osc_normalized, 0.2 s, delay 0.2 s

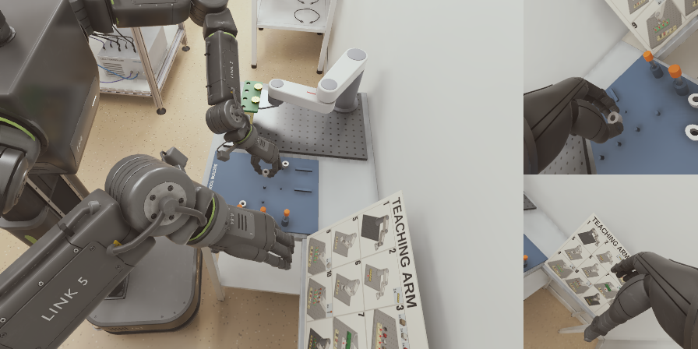R 443 -301 355, 0 0 -100, 100 0 0, 81, tips 13 -10 103, 18 89 104, 3 90 105, -11 90 102, -24 88 86. L 492 19 88, 1 -1 -100, -98 20 -1, 12, tips 13 -28 104, 19 -53 105, 6 -53 104, -8 -33 49, -18 -33 45. Base. Camera 439 -487 807, 5 57 -82, 100 -5 2

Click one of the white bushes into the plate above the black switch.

[0.000, 0.000, 0.000, 0.000, 0.000, 0.000, -1.00, 0.000, 0.000, 0.000, 0.000, 0.000, 0.000, 0.000, 0.000, 0.000, 0.000, 0.000, 0.000, 0.000, 0.000, 0.000, -0.026, 0.291, 0.154, -0.002, -0.005, 0.125, 1.00, 0.000, 0.000, 0.000, 0.000, 0.000, 0.000, 0.000, 0.000, 0.000, -0.006, -0.005, -0.005, -0.002, -0.006, -0.005, 0.000, 0.000, 0.000]
